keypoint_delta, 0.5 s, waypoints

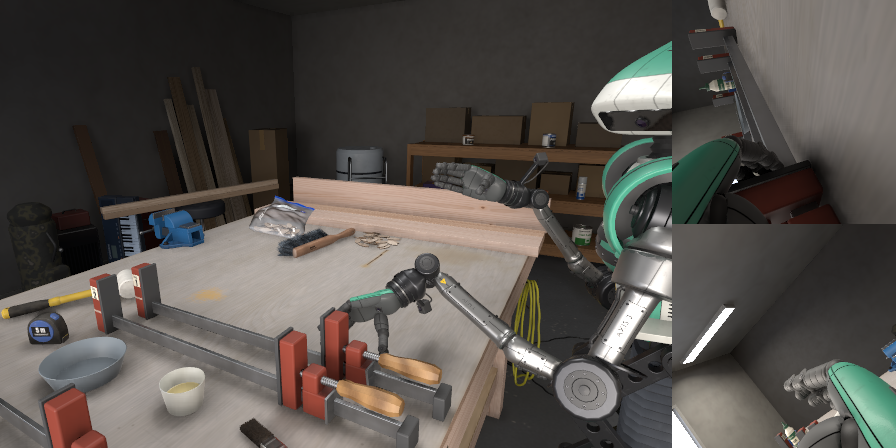R 281 175 997, -73 -6 -68, -62 -36 70, 96, tips 15 -12 123, 21 106 124, 4 106 125, -13 107 122, -28 104 102. L 26 462 736, -34 57 -75, 89 -6 -45, 96, tips 16 13 122, 19 -99 124, 4 -99 125, -13 -99 122, -28 -109 99. Camera 510, 0 27 96, 100 2 0

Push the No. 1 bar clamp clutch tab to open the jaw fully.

R498500500501501500501501500 L508471522507511509508515510t500510495i501485495m500485496r500485496l499488490
